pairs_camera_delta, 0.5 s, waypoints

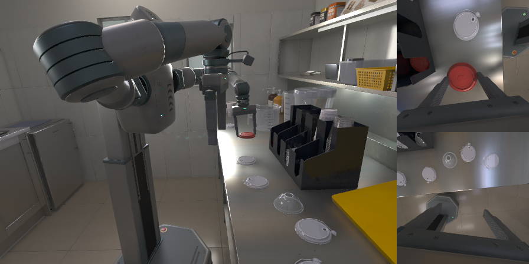R 56 1 624, 6 95 30, -28 30 -91, 128. L 277 8 1252, 15 94 29, -99 13 8, 89. Base. Camera 494, -6 -95 -30

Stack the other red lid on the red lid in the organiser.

R: position x=+0 y=+0 z=-1 | L: position x=+130 y=-75 z=-97 rotation rx=+0.1 ry=+0.6 rz=-2.0 grip=-1 | base forward=+0 left=+0 turn_left=+0.0
